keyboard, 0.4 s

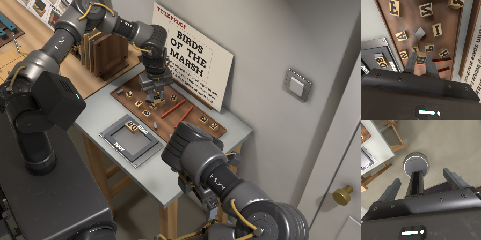R 54 1089 613, 0 100 0, 51 0 -86, 110. L -67 1428 1219, 0 100 0, 93 0 37, 25. Camera 2347, 1 79 62, 100 -1 0

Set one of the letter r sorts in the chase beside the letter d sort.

L> a17 s36 e44 x25
